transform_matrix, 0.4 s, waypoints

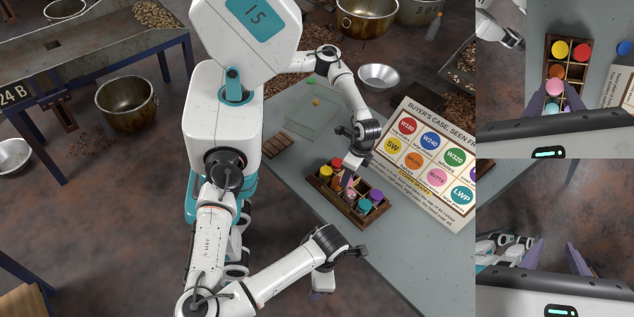R 291 -400 178, 0 0 -100, 0 -100 0, 57. L 451 -11 116, -1 1 -100, 57 82 0, 45. Base. Camera 137 -712 1109, -6 62 -78, 100 6 -3
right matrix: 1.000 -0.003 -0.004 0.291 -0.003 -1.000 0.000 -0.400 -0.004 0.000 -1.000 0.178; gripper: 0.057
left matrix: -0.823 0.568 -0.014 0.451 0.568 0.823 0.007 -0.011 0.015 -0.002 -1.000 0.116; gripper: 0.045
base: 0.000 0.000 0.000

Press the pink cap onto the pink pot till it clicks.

right matrix: 1.000 -0.003 -0.004 0.291 -0.003 -1.000 0.001 -0.400 -0.004 -0.001 -1.000 0.178
left matrix: -0.823 0.569 -0.005 0.457 0.569 0.823 0.002 -0.023 0.005 -0.001 -1.000 0.109; gripper: 0.036
